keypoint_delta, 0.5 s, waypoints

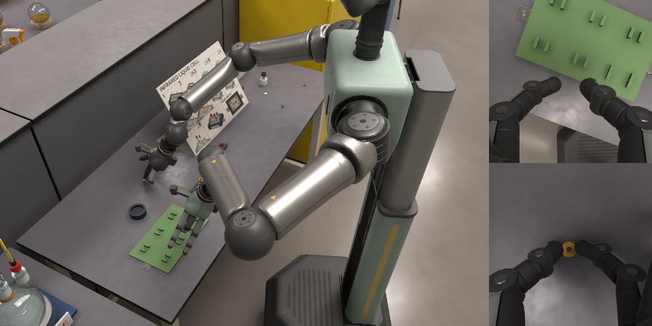R -347 1115 1139, -54 84 -4, -13 -3 99, 10, tips 0 -16 145, 23 91 139, 0 12 147, -23 89 139. L -168 1013 849, -45 89 8, 17 0 99, 17, tips 0 18 145, 23 -102 129, 0 -17 146, -23 -102 129. Base. Camera 1146, 0 67 74, 100 0 0

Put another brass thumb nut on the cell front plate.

R535443485498500523506501503t500505498i500504497m500492498r500500500 L500500500501500504500500495t500500500i500501501m500500500r500500500 B500500500
